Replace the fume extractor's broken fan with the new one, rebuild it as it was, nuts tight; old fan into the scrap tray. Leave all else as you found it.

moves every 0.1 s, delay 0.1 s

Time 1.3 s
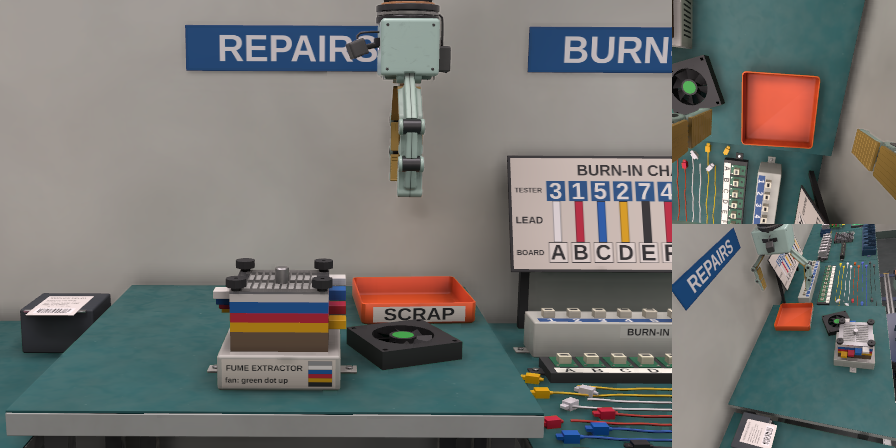C509 R525538555500600500501500600176e566362492

hold
B495500500
B483500500
B468500499
B457499499
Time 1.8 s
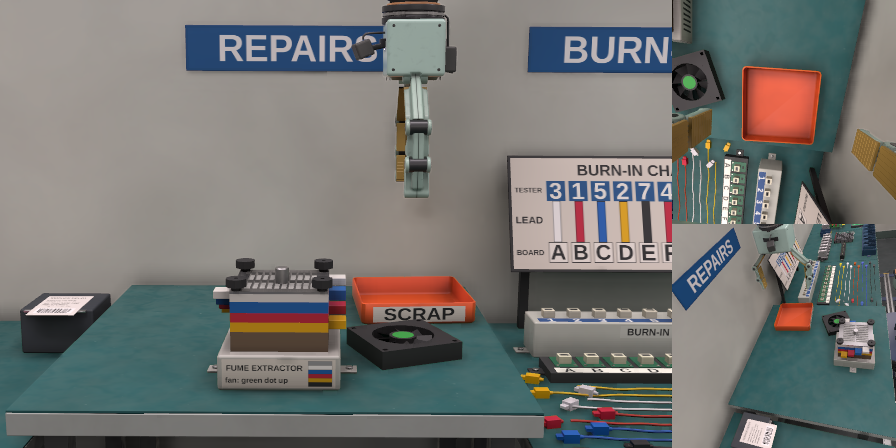C509 R530538555501600500501500600176e568362492

B455499499
B463500500
B478500500
hold
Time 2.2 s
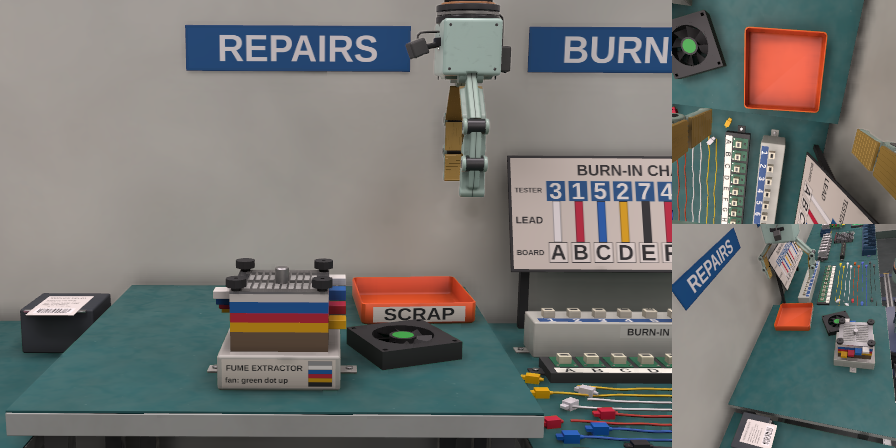C509 R548538555500600500501500600176e586362492

hold
hold
hold
hold
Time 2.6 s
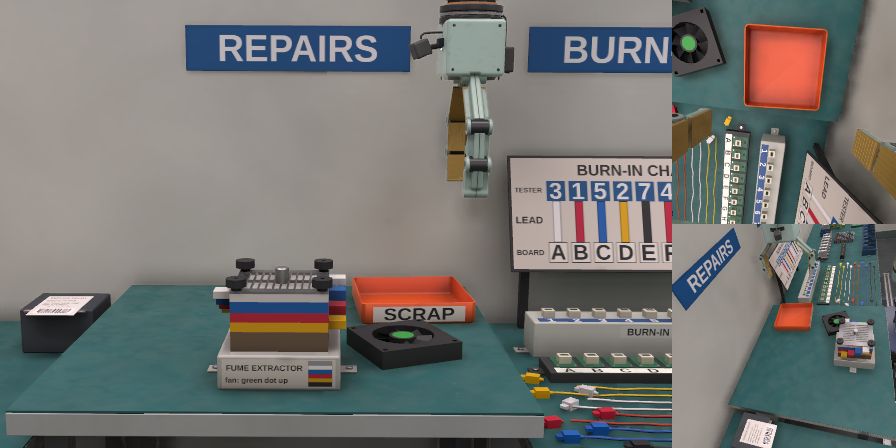C509 R548538555500600500501500600176e588362492

hold
R491499489
R481497477
R472496467
R468496463
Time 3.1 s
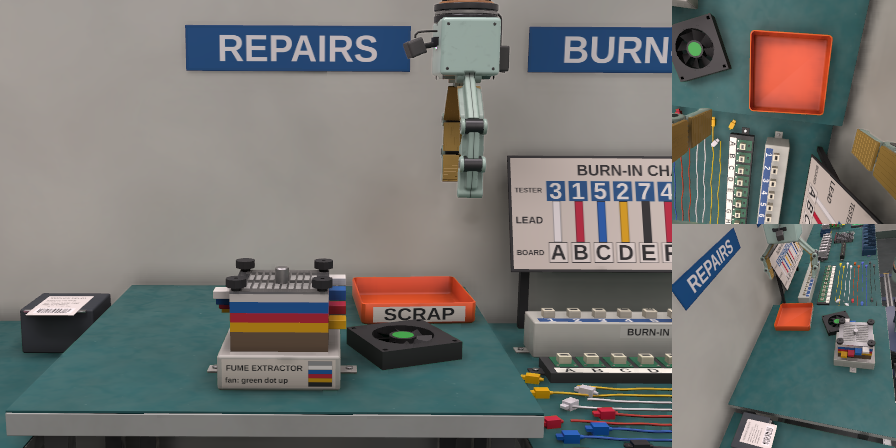C509 R544538550500600500501500600176e586361489

R465495461
R466495460
R466496460
R466496460
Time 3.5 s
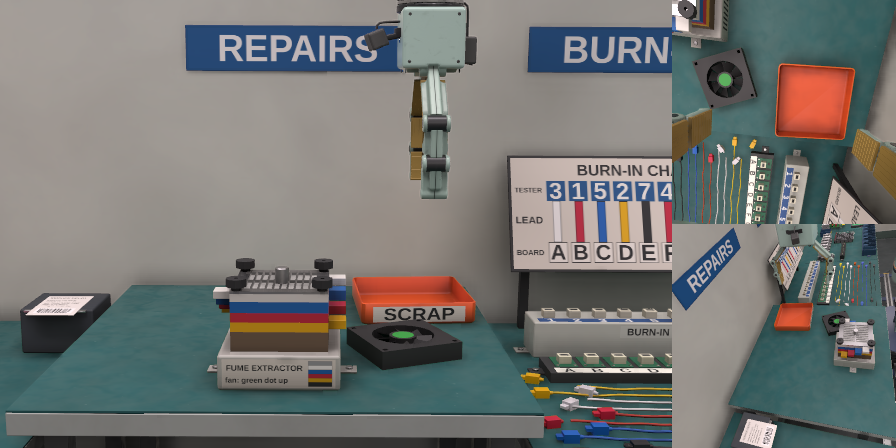C509 R530536534501600501501499600176e577358479

R466495460
R466495460
R466495460
R466495460
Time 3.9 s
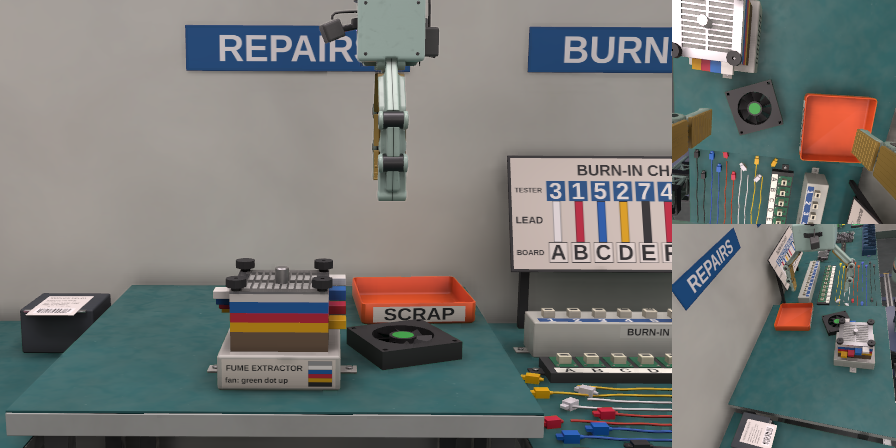C509 R515534517501600501501499600176e569356468

R466496460
R467496462
R473497469
R480497477
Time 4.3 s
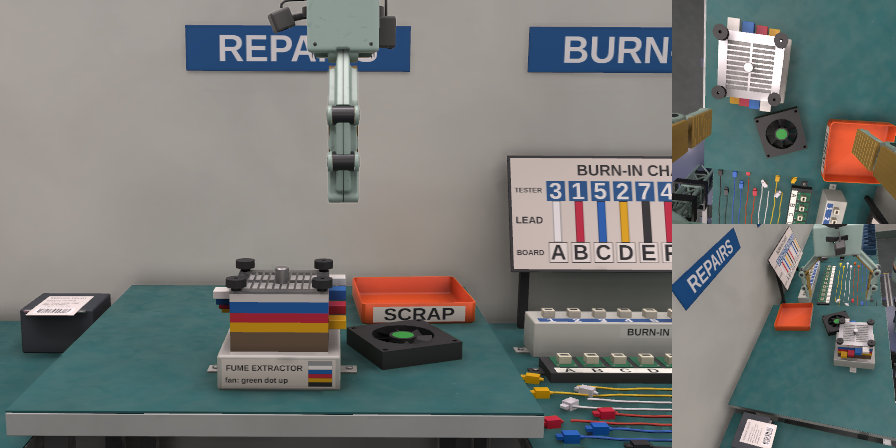C509 R501532500501600501501499600176e562356457

R489499488
hold
hold
hold
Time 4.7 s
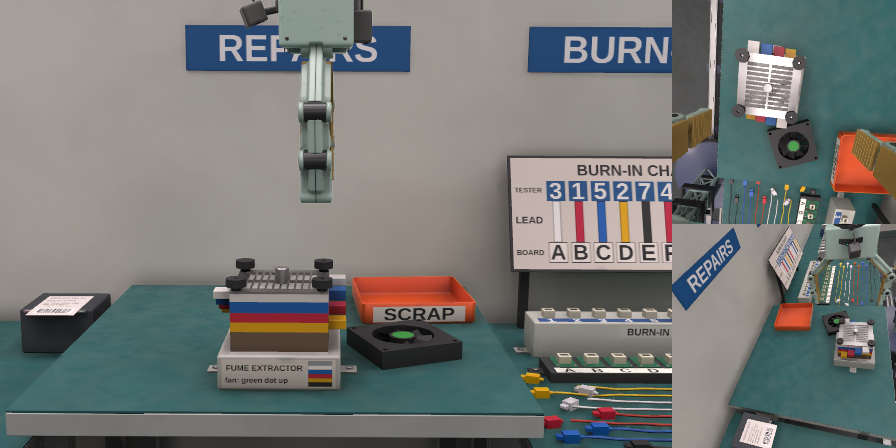C509 R495531493501600501501499600176e559356453

R491503492499500501460
R482506484500500500460
R473509475500500500460
R468510472
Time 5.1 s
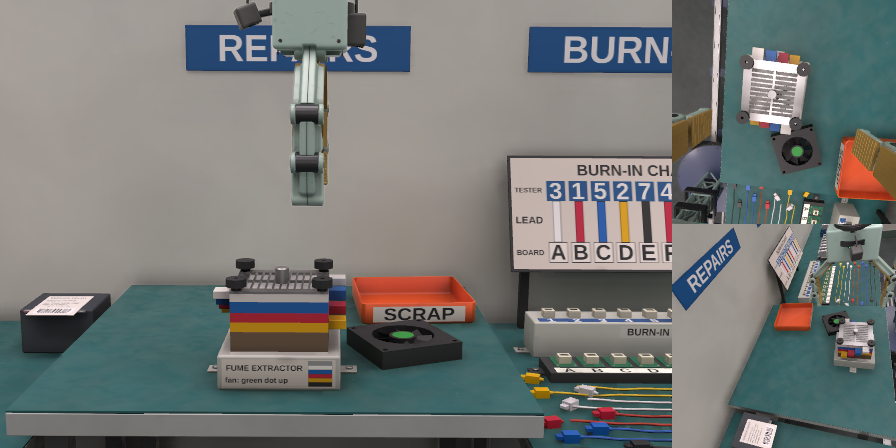C509 R492533490500600500501500600176e557357452

R465511470500500501460
R467511471500500501460
R473508476500499501460
R481506483499499501460
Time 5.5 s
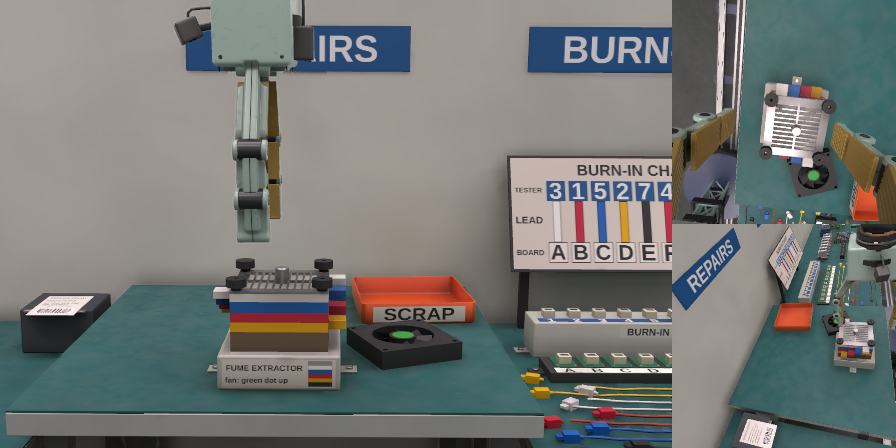C509 R478537477501600501501499600123e547363445

R490502492499500502460
R498500498499500502460
R501500500499500501460
R500501500499500501466
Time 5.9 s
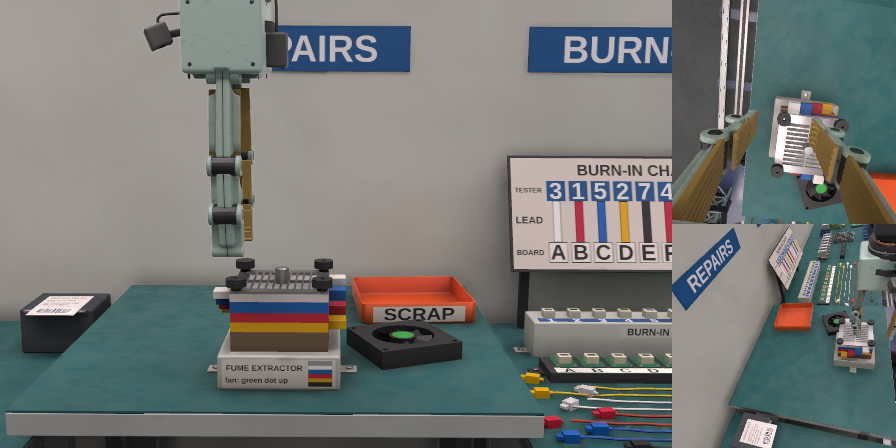C509 R473538473500600501501499600066e543365443

R500500500
hold
hold
hold
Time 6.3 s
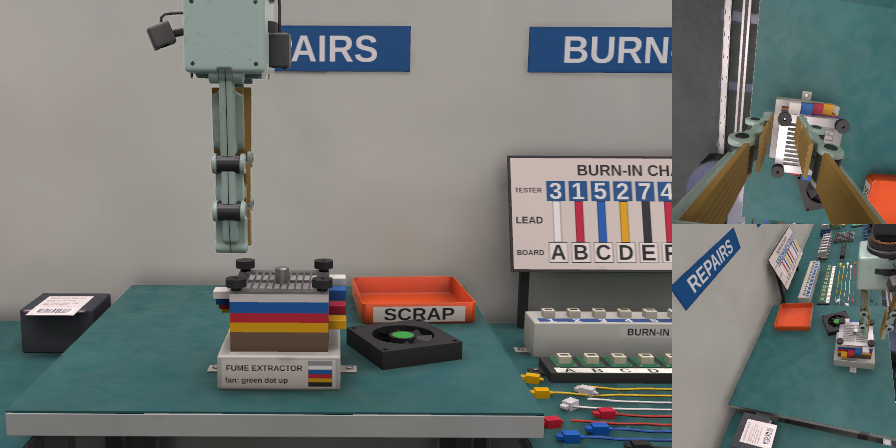C509 R473539473500600500501500600032e544364443

R500510501500506500500
R501519501500511500500
R501523501500512500500
R501518500500510500500
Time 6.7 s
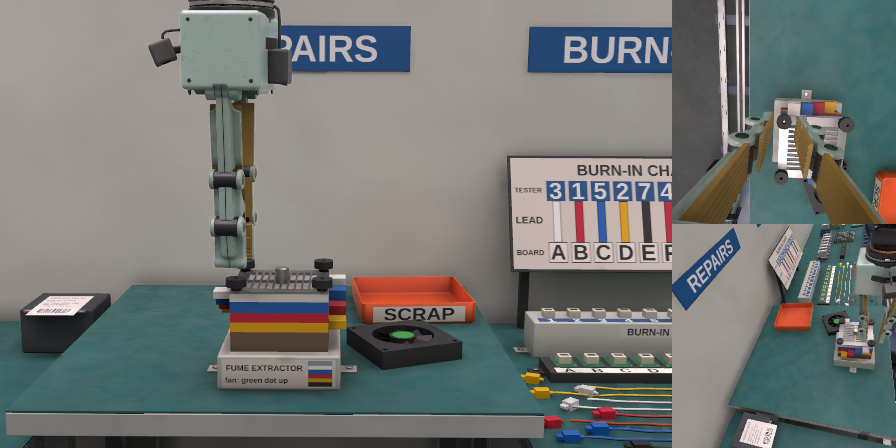C509 R473544473500600500511500599032e542367444

R500513500
R500510500500502500500
R500505500
hold
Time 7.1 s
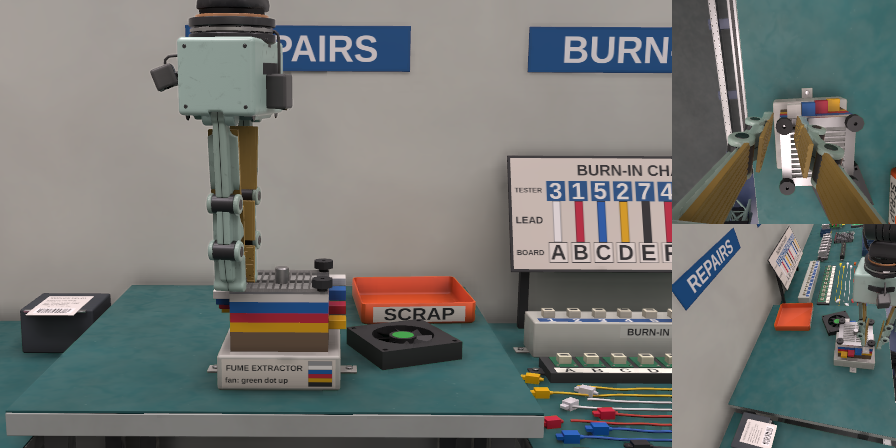C509 R473549473500600500519500598032e538370446

hold
hold
hold
R500500500500500500483
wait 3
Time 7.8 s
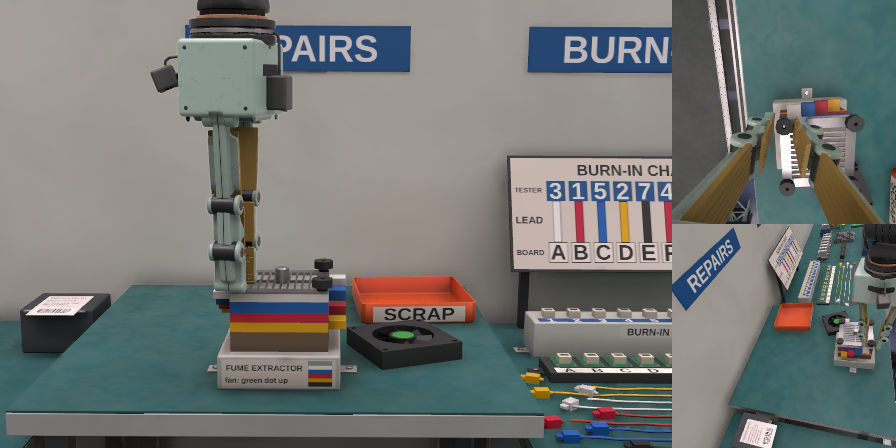C509 R473549473500600500519500598023e538370446

hold
R500500500500500500492
R500500500500491500500
R500500500500476500500
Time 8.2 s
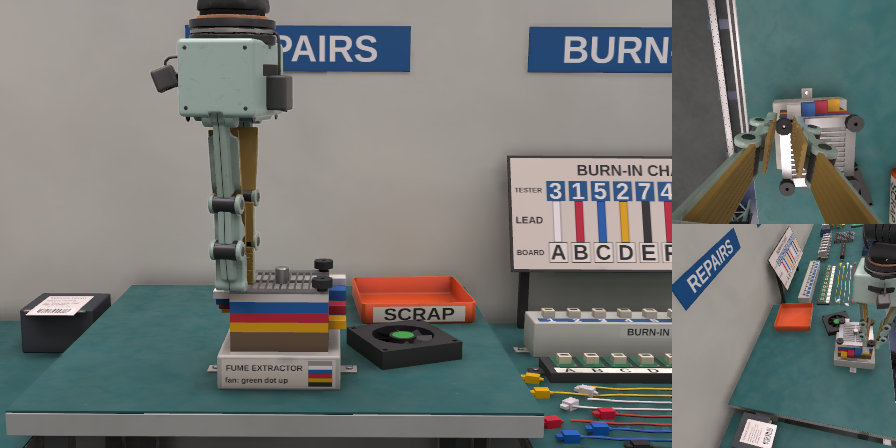C509 R473549473500600500519500598021e538370446

R500500500500466500500
R500500500500464500500
R500500500500464500500
R500500500500463500500
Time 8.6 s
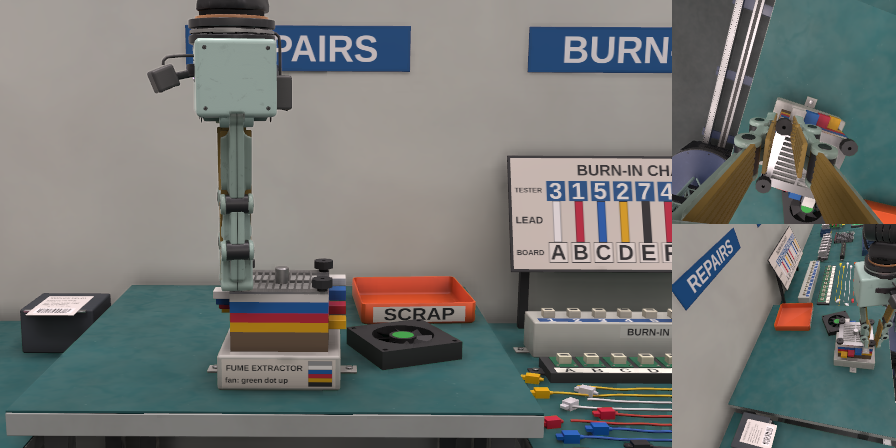C509 R473549473500600500475500597021e538371446

R500500500500471500510
R500500500500486500506
hold
hold
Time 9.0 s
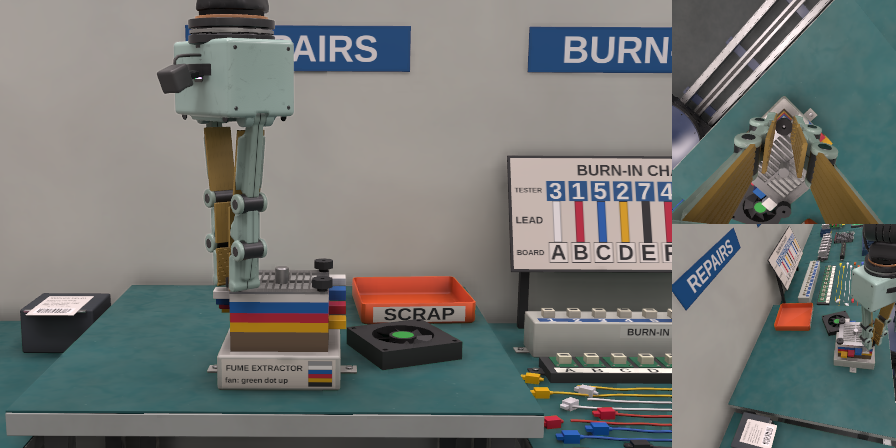C509 R473549473500600500439500579024e538371446

R497500498
R492500494
R491500494
R494500499
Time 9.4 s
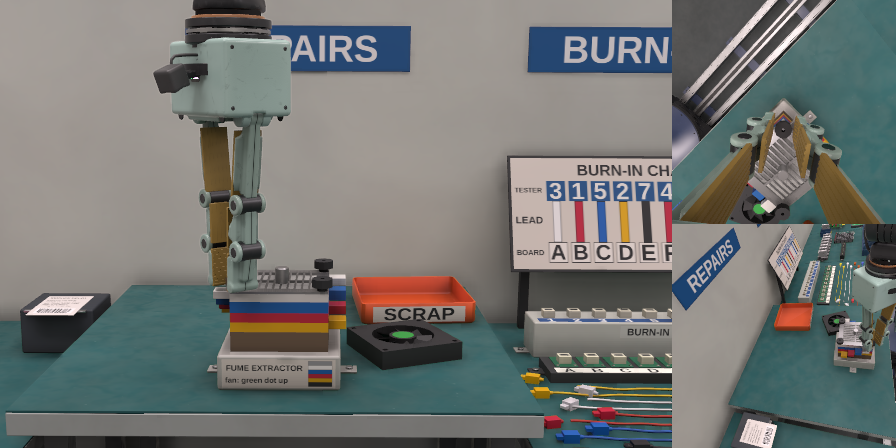C509 R471549472500600500439500579028e537371445

R500500505
R506500508
R510500510
R512500512
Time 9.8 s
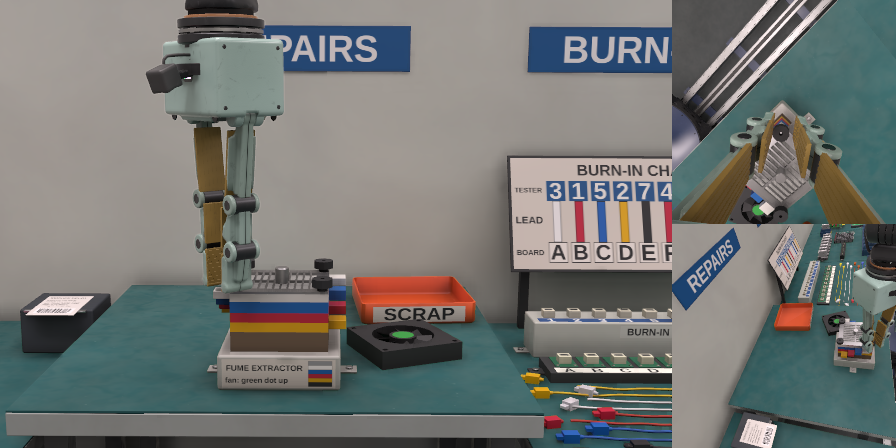C509 R471549473501600499439501579028e537371445

R511500508
R509500500
R503500494
R496500490501500500500
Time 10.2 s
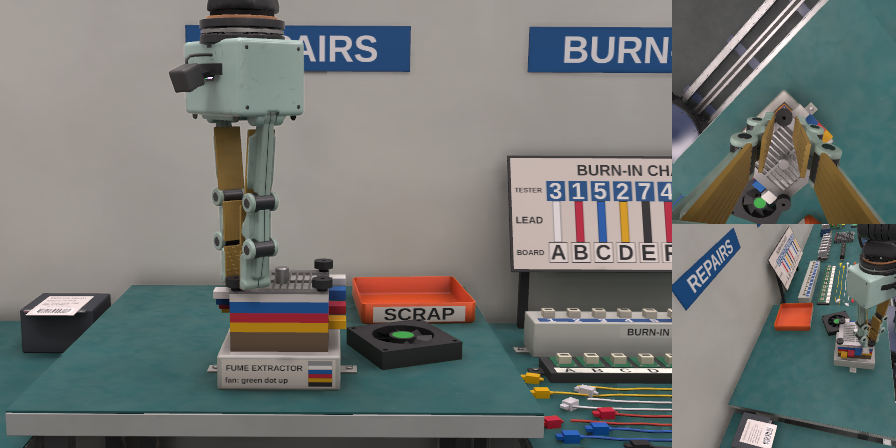C509 R476549475500600499439501579028e540370447

R490500489
R489500488
R489500493
R492500501
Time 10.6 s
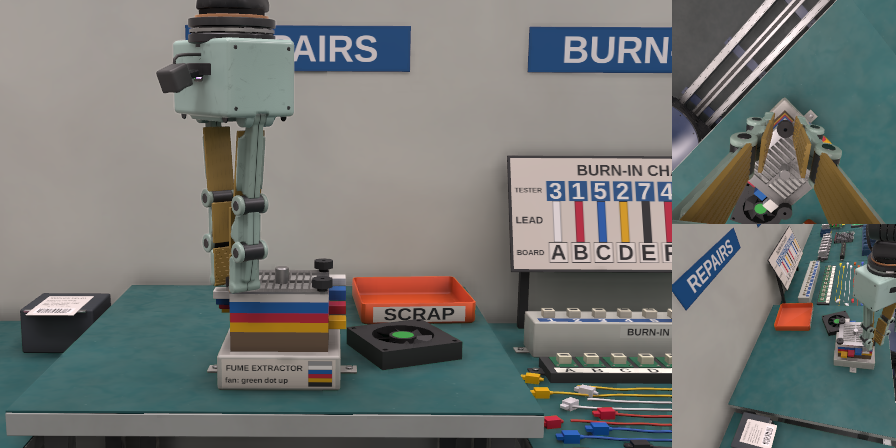C509 R472549472500600500439499579028e538370444

R497500507
R505500510
R510500510
R512500511
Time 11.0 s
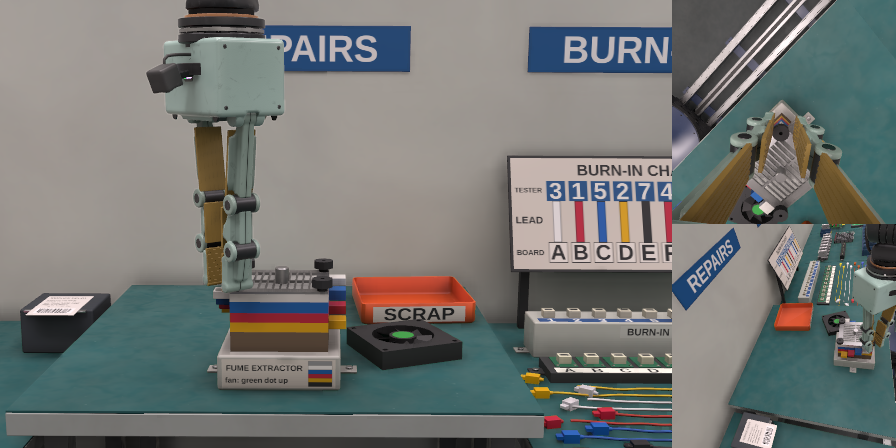C509 R471549473501600500439501579028e537371445

R511500508
R509500500
R503500493
R495500490
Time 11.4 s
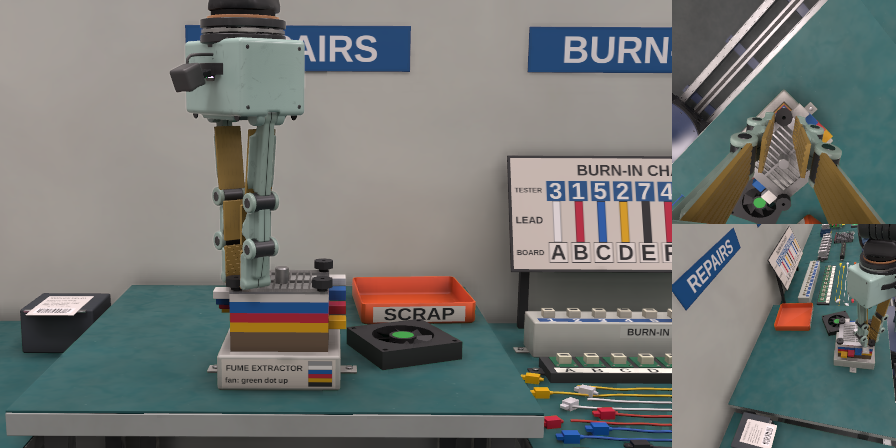C509 R476549475500600499439500579028e540369447

R490500489
R488500489
R489500493
R492500500
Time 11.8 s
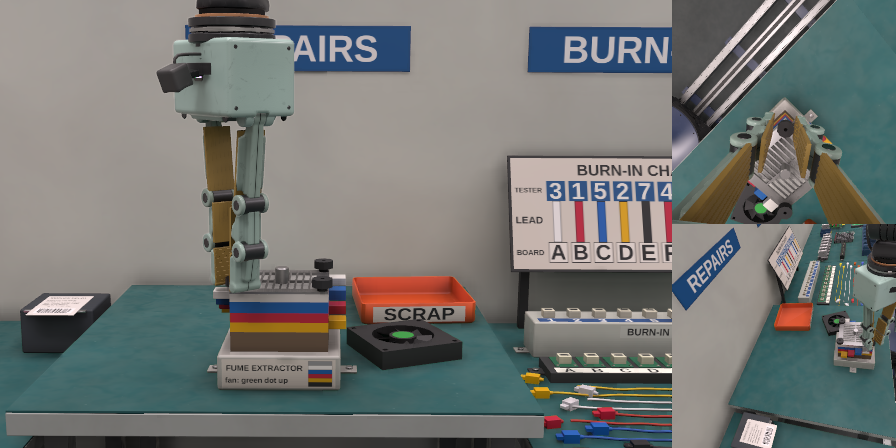C509 R472549472500600500439499579028e538370444

R497500507
R505500510
R510500511
R512500511
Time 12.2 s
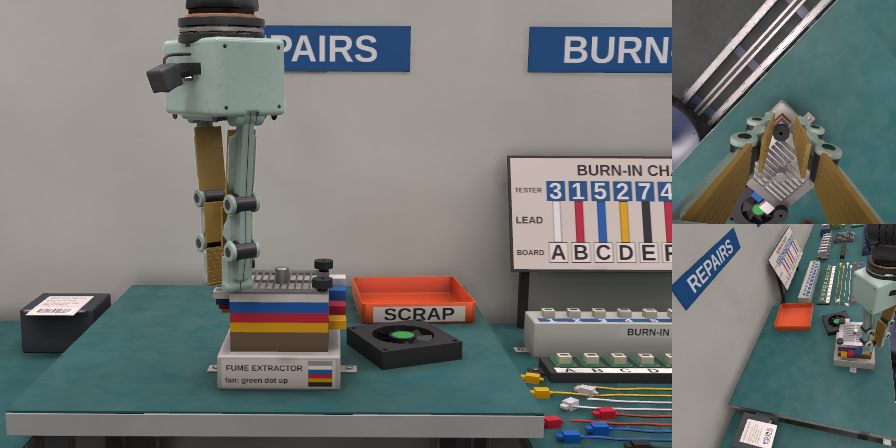C509 R471549473501600500439500579028e537371445

R511500507
R508500500
R503500493
R495500490
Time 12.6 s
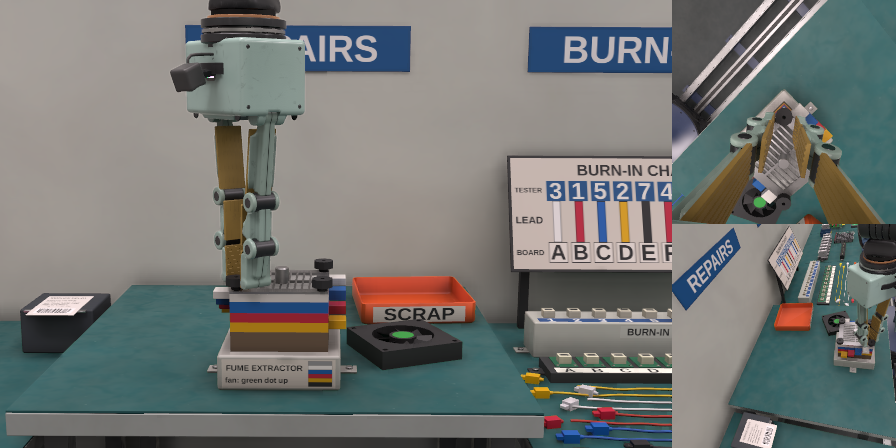C509 R476549475500600500439500579028e540369447

R490500490
R488500488
R491500490
hold
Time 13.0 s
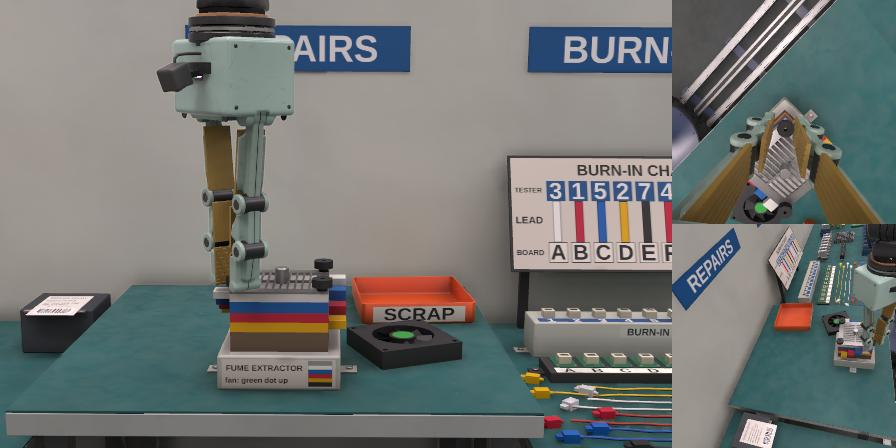C509 R472549472500600500439500579028e538370444

hold
hold
R498500503
R497500507
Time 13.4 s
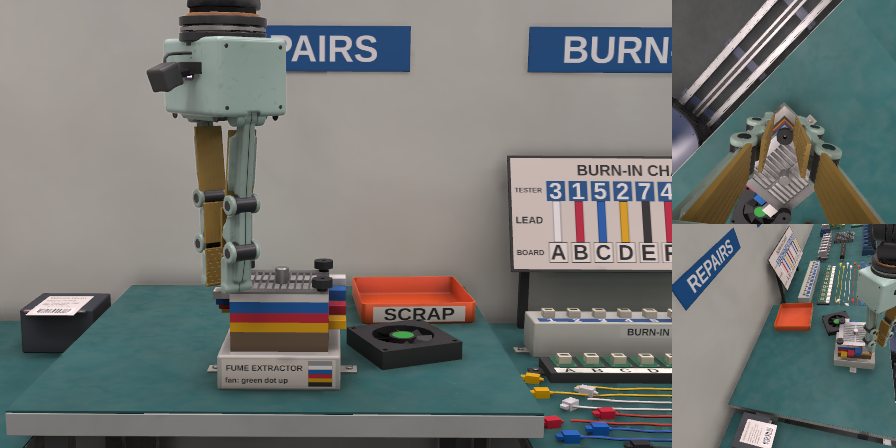C509 R471549470500600501439499579028e537370443

R501500510
R509500510
R511500511
R512500510
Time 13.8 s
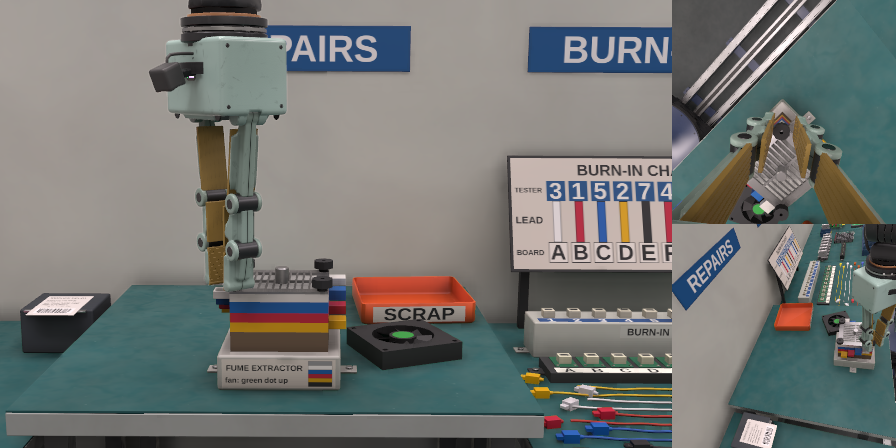C509 R472549473500600500439500579028e538371446

R510500504
R507500497
R499500490
R491500490
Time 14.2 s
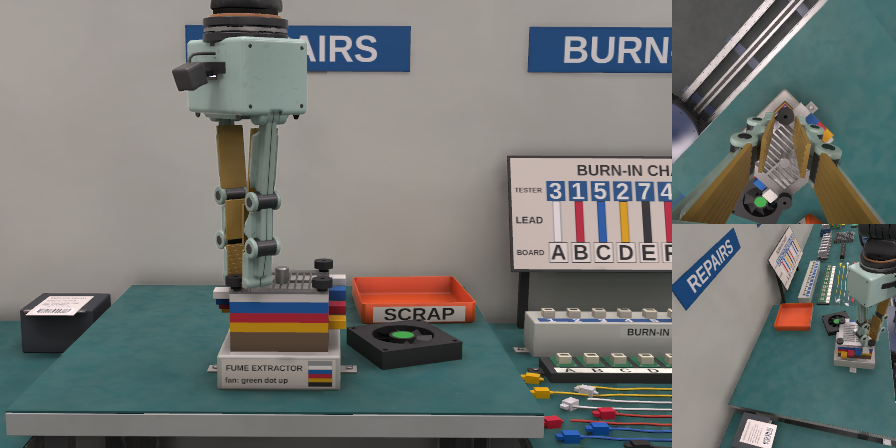C509 R476549475499600500439500579028e540369447

R489501489
R489500491
R491500497
R493500504
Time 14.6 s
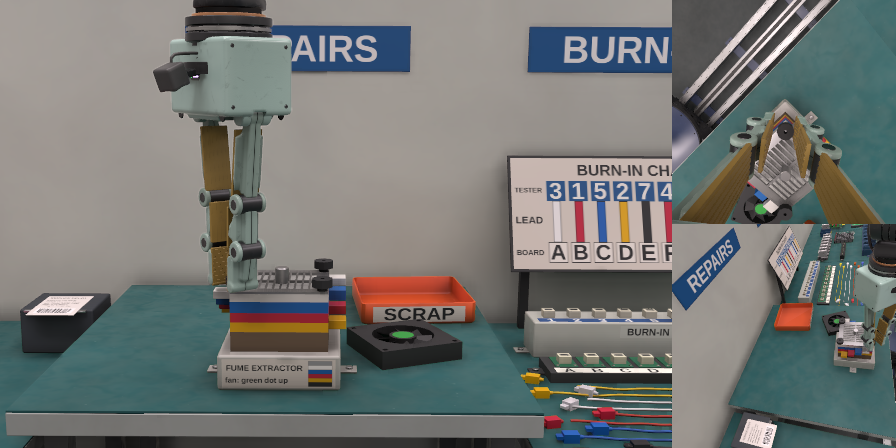C509 R472549471500600500439500579028e538370444

R500500509
R509500510
R511500511
R511500510
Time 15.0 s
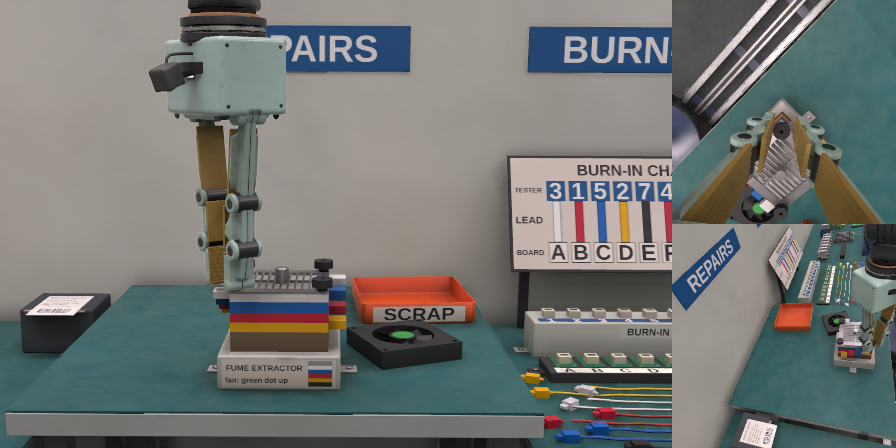C509 R472549473501600500439501579028e538371446

R509500503
R507500496
R500500491
R492500490
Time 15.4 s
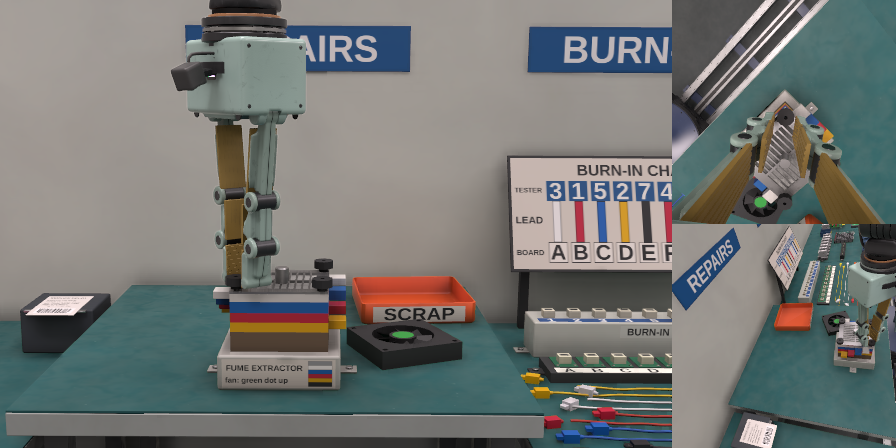C509 R476549475500600500439500579028e540369447

R488500489
R489500490
R491501497
R493500505
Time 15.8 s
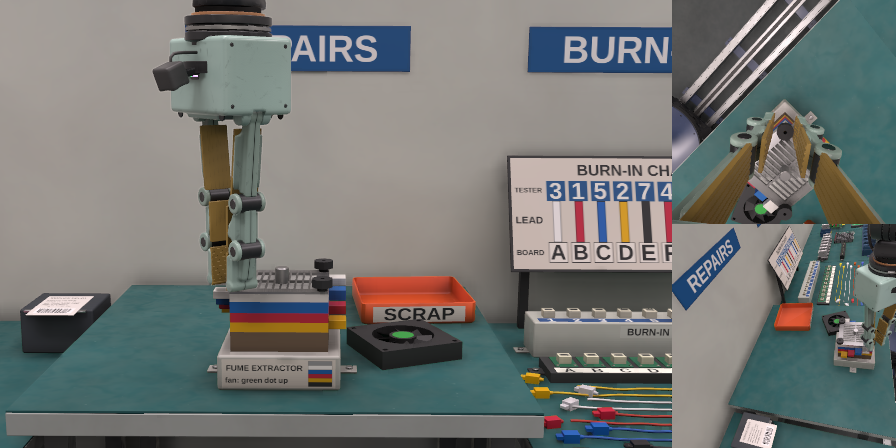C509 R472549471500600500439500579028e538370444

R500500509
R509500509
R511500511
R511499510
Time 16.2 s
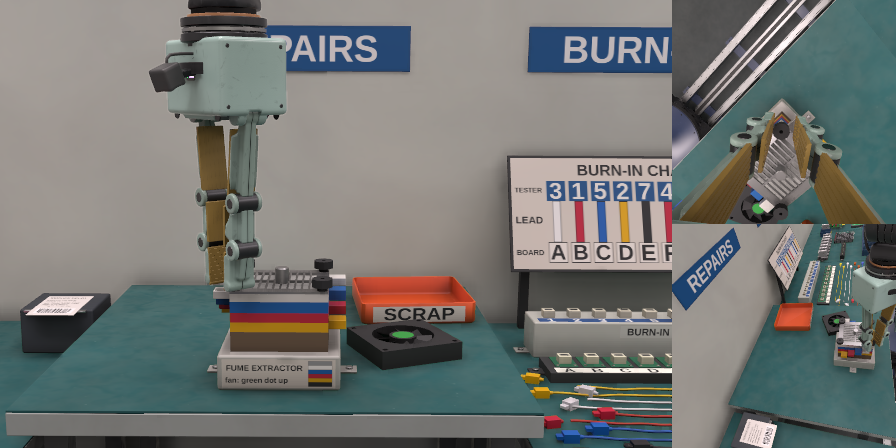C509 R472549473500600500439500579028e538371445

R510499503
R507500496
R499500492
R492500493
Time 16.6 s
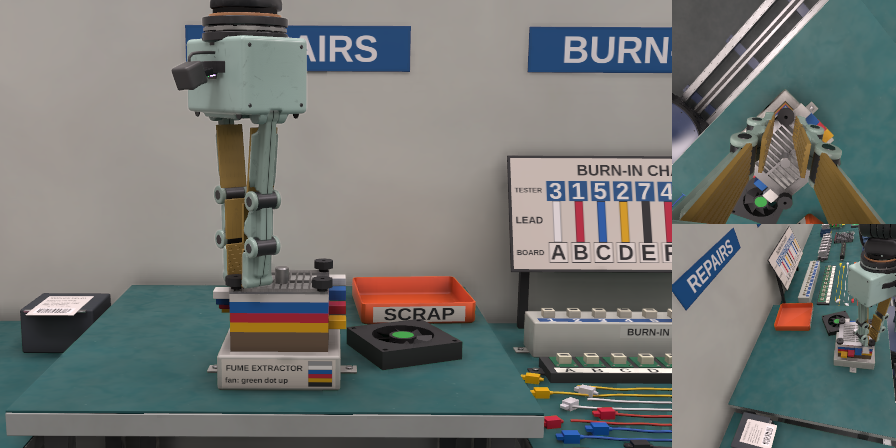C509 R476549475499600500439500579028e540369447

R492501495
R495501500
hold
hold
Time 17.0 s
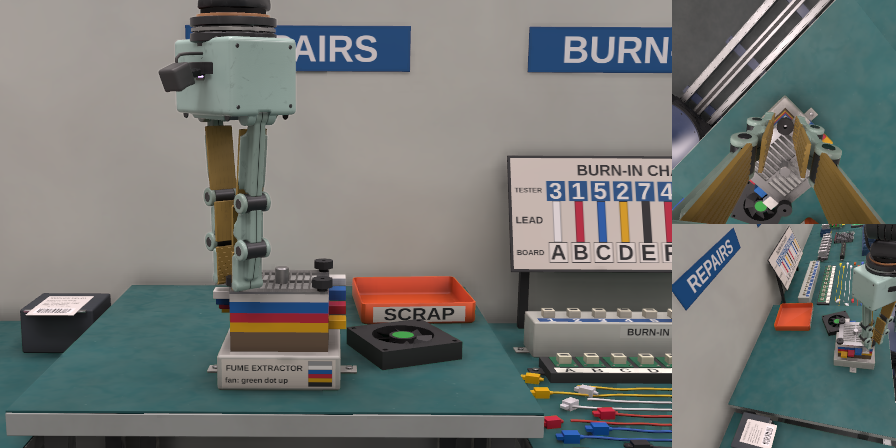C509 R473549473500600500439500579028e538370445

hold
R500500500500500500492
hold
hold
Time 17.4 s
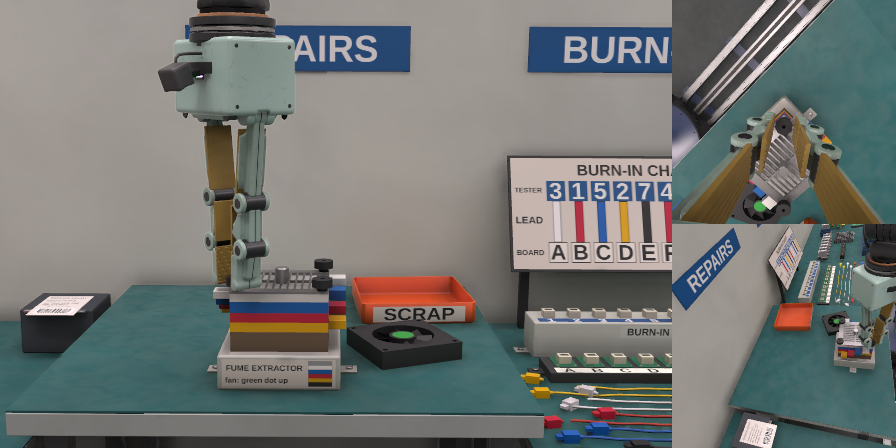C509 R473549473500600500439500579023e538370445

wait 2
R500500500500500500497
R500499500
R500498500
R500497500
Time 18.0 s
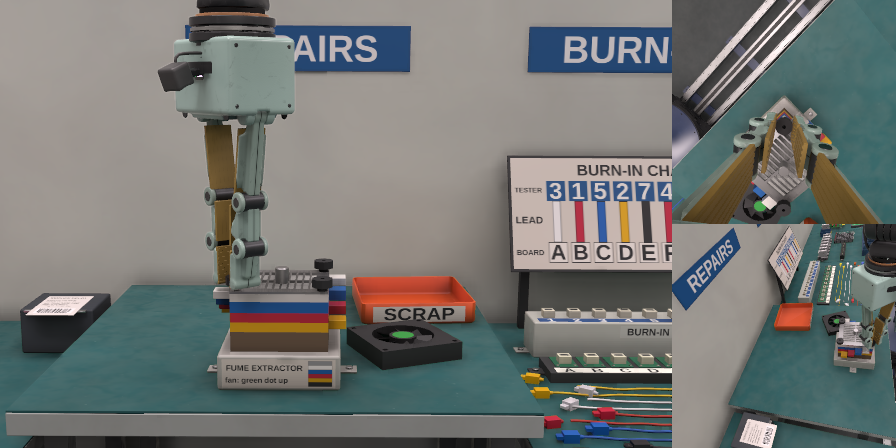C509 R473549473500600500439500579022e538370445

R500497500
R500498500
hold
hold
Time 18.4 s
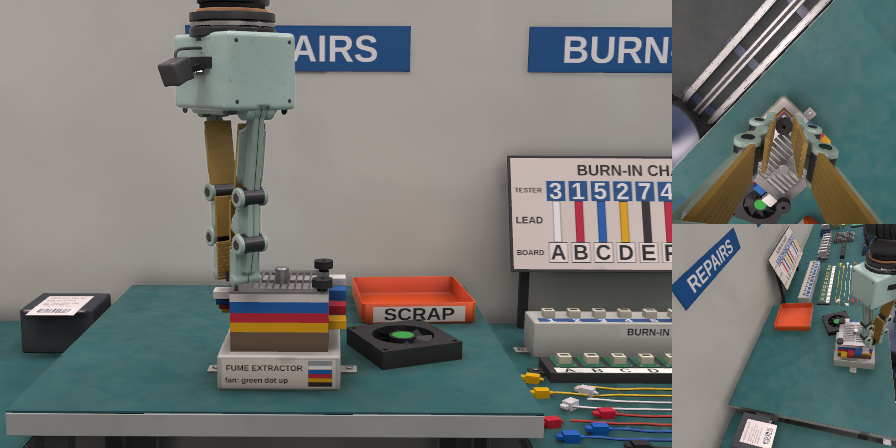C509 R473548473500600500439500579022e539369445

R499492500500501500500
R496485500500504500500
R483485501500509500500
R467491502500513500500
